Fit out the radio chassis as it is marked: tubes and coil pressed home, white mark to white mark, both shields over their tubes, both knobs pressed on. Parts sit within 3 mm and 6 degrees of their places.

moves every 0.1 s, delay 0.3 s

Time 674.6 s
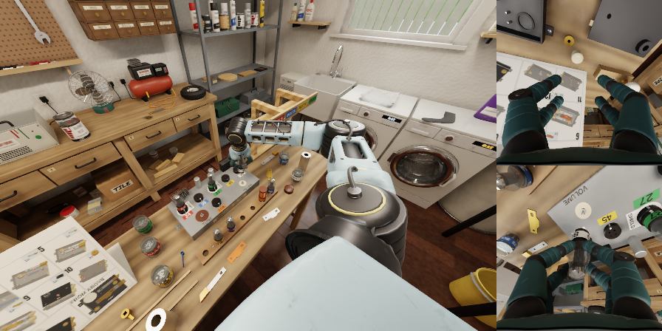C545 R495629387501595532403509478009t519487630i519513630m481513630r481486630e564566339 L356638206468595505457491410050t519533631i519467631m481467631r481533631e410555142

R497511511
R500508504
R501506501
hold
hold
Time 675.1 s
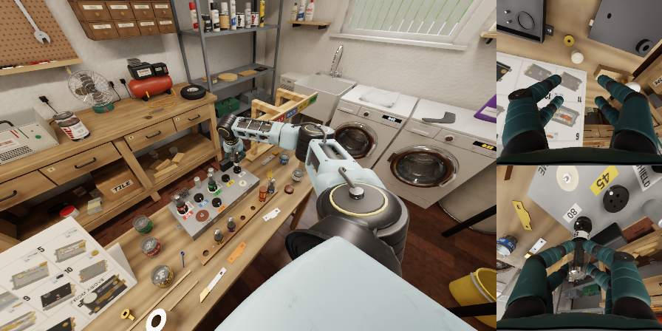C545 R490633400507595531400509497009t519487630i519513630m481513630r481486630e550571341 L357638205468595505457491410050t519533631i519467631m481467631r481533631e411555142

hold
R501500499
hold
hold
R501500499
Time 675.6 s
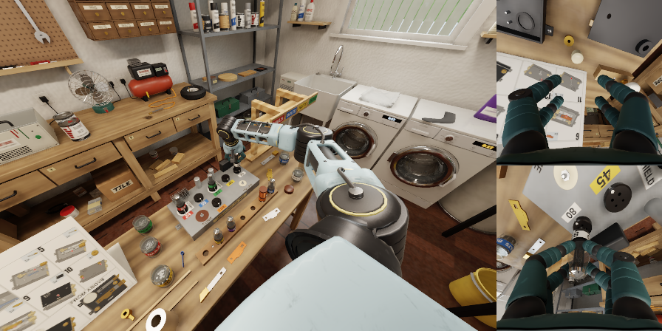C545 R490635400507594532400509497009t519487630i519513630m481513630r481486630e550571341 L356638205468595505457491410050t519533631i519467631m481467631r481533631e410555142

R501501499499499501500
R501502499
R501504499
R501506499
R501507499
R501507499
R501506499
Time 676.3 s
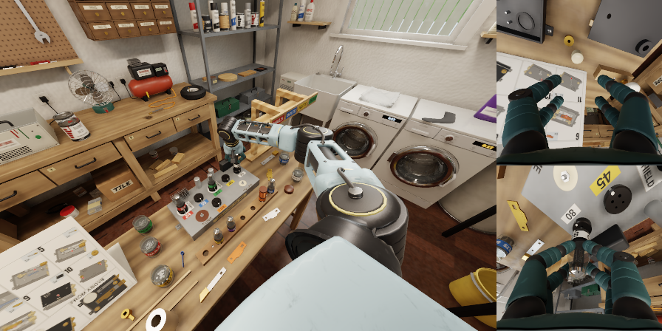C545 R490636400506595531400508496009t519487630i519513630m481513630r481486630e550572341 L356638205468595505457491410050t519533631i519467631m481467631r481533631e410555142

R501505499
hold
hold
hold
hold
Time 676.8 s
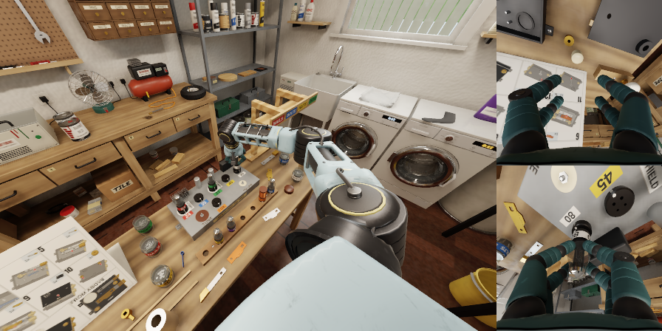C545 R490639400506595531400508496009t519487630i519513630m481513630r481486630e549573341 L356638205468595505457491410050t519533631i519467631m481467631r481533631e410555142

R501503499
R501508499
R501514499
R501516499
R501515499
R501513500
R502504500
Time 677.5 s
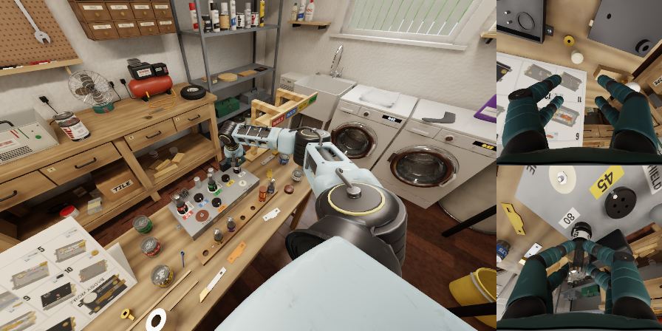C545 R490641400506595532400508496008t519487630i519512630m481513630r481486630e549573341 L356638205468595505457491410050t519533631i519467631m481467631r481533631e410555142

R502496500
R502495500
hold
hold
hold
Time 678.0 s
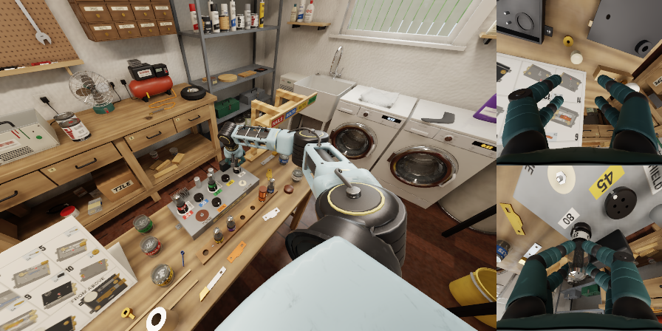C545 R490641401506595532400508496008t519488630i519512630m481513630r481485630e548574341 L356639206468595505457491410050t519533631i519467631m481467631r481533631e410556143

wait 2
R501497498t500504498i500493497m500493497r500507497
R501496498t500499500i500499500m500499500r500499500
R501486498t500498500i500502500m500502500r500498500
R501472497501501500500t500496500i500504500m500504500r500496500
R503456493501504501500t499489500i500511500m500510500r500490500e508483504
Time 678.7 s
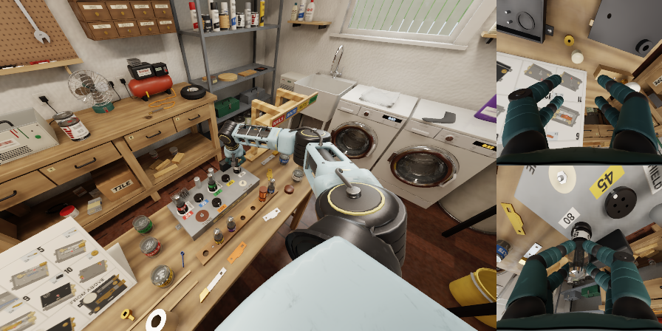C545 R490641400506595531400508496008t519488630i519513630m481513630r481486630e549573340 L357638205468595505457491410050t519533631i519467631m481467631r481533631e411555142

R506448487501507501500t499487500i500513499m500512500r500489500
R512449477501510502500i500510500
R519456467500511502500t500496500m500505500r500496500
R530472459500512502500t500499501
R539489456500512502500
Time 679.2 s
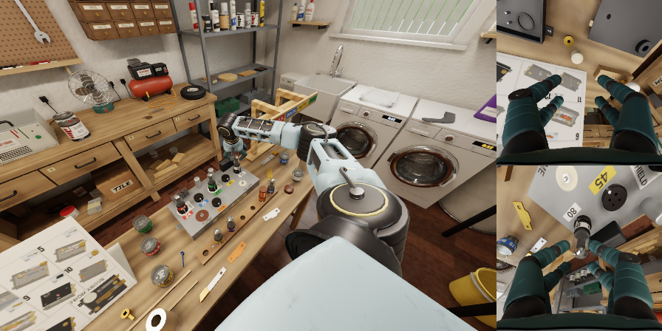C545 R490629399507594532400507499029t519477630i519522631m481522631r481477631e552569341 L356638205468595505457491410050t519533631i519467631m481467631r481533631e410555142

R547507458500512501500
R552519463500512501500
R554527470500513502500
R555531476500513502500
R555533481500512502500
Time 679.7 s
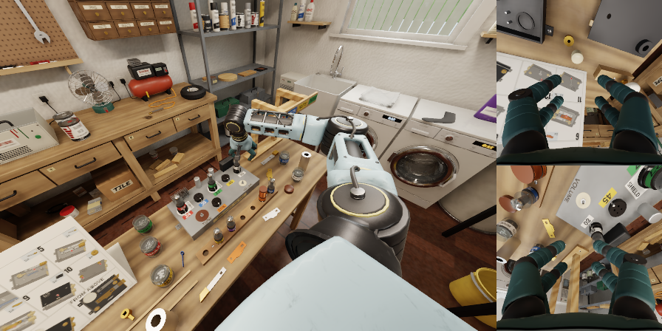C545 R502619384509594533401504515038t518473631i519527631m481527631r481473630e568563338 L356638205468595505457491410050t519533631i519467631m481467631r481533631e410555142

R553533484500511502500
R545529487500508501500
R535522489500505501500
R522513492
hold
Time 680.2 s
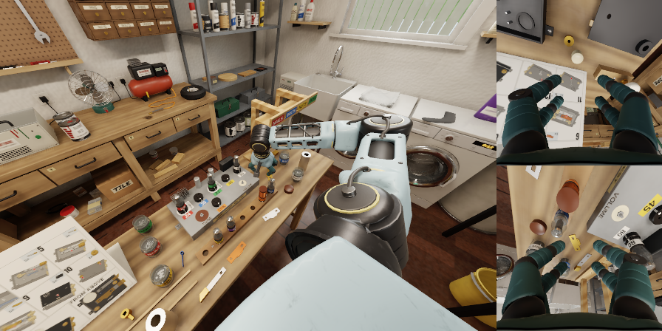C545 R523631375512594532405501531038t518473631i519527631m481527631r481473630e584557329 L356638206468595505457491410050t519533631i519467631m481467631r481533631e410555142

R505502498500501500500
hold
hold
hold
R500510500t500502499i500498500m500498500r500501500
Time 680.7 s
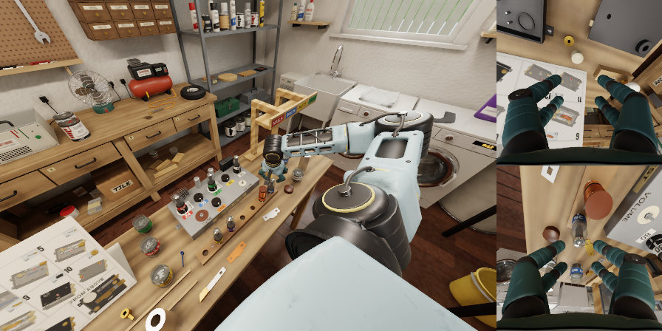C545 R532637372512594532406500535038t518473631i519527631m481527631r481473630e588553325 L356638206468595505457491410050t519533631i519467631m481467631r481533631e410555143

R500520500499500500500t500506499i500492499m500492499r500507499
R500530500t500502500i500498500m500498500r500501500
R500533499t500505499i500492499m500493499r500508499
R501530499t500501500i500498500m500498500r500501500
R501523499t500500501i500501501m500501501r500500501
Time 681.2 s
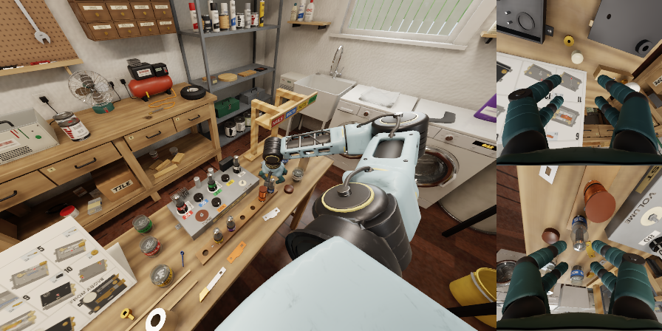C545 R532640372512594531407500536031t518476631i519524630m481523630r481476630e588554326 L356638206468595505457491410050t519533631i519467631m481467631r481533631e410555143

R501514499t500498501i500503501
Rr500498501
hold
hold
hold
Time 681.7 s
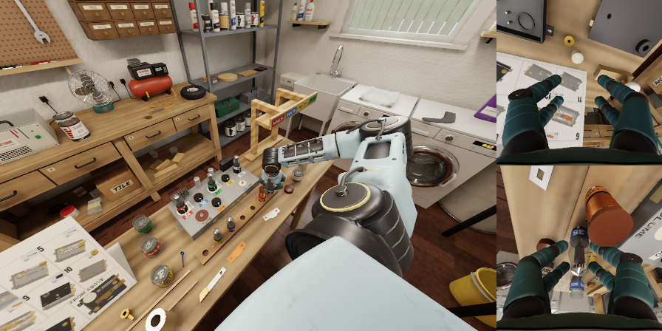C545 R532650372513594531407501536030t518477631i519523631m481523631r481477631e585558328 L356638206468595505457491410050t519533631i519467631m481467631r481533631e410555142

R500500499t500506500i500495500m500494500r500505500
hold
Rt500506500i500495500r500505500
R501500499t500506500i500495500m500494500r500505500
Rt500506500i500495500m500494500r500505500
Rt500506500i500495500m500494500r500505500
Rt500500499i500495500m500500499r500505500
